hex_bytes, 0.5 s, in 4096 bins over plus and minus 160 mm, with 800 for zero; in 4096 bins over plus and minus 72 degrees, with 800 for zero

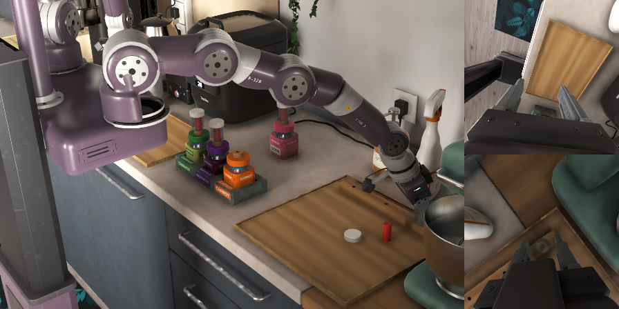R 404 858 1339, 42 90 8, 16 1 -99, 52. L -337 735 1847, -1 100 -1, 70 1 71, 69. Base. Camera 914, -2 46 89, 100 5 0

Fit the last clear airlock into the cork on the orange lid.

83D7F6796800800800B4280080080080080080043C800800800
